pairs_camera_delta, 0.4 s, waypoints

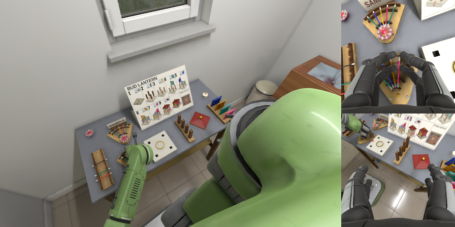R 253 77 698, -64 17 75, 46 -70 55, 126, tips 18 -74 147, 18 74 147, -18 74 147, -18 -74 147. L -197 192 820, -33 12 94, 94 -8 34, 7, tips 18 11 146, 18 -11 146, -18 -12 147, -18 11 146. Base. Camera 811, 0 -61 -79

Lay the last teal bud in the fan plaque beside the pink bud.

R: position x=+0 y=+0 z=+0 rotation rx=+0.1 ry=+0.0 rz=+0.0 | L: position x=-11 y=-1 z=-12 rotation rx=+1.7 ry=-8.7 rz=-11.3 grip=+1 thumb thumb_x=+0 thumb_y=+0 thumb_z=+0 index index_x=+0 index_y=+0 index_z=+0 middle middle_x=+0 middle_y=+0 middle_z=+0 ring ring_x=+0 ring_y=+0 ring_z=+0
